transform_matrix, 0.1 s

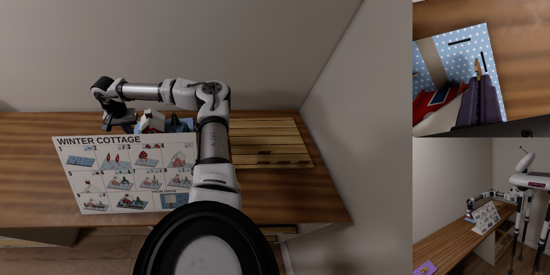R 707 322 90, 0 -1 -100, -9 100 -1, 2. Base. Head 0 53. Camera 245 0 665, 61 0 -80, 0 -100 0
matrix: -0.996 -0.093 -0.002 0.707 -0.093 0.996 -0.008 0.322 0.002 -0.008 -1.000 0.090; gripper: 0.002
base: 0.000 0.000 0.000
head: -0.001 0.920

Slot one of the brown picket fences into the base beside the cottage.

matrix: -0.995 -0.097 -0.005 0.706 -0.097 0.995 -0.003 0.325 0.005 -0.002 -1.000 0.064; gripper: 0.000
